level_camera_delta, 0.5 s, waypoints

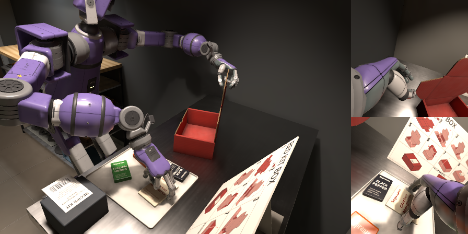R -25 529 496, -2 100 2, 76 2 -65, 93, tips 15 -7 124, 24 101 125, 6 101 125, -10 40 66. L 252 375 957, -16 64 -75, -98 0 20, 26, tips 15 -27 124, 24 -67 125, 6 -67 125, -10 -40 66. Base. Camera 558, 3 50 86, 100 -5 0

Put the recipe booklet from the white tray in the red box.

R500520501500500500493t500504500i500495500m500493500r500500500 Lt500500500m500500500r500500500 B500500500
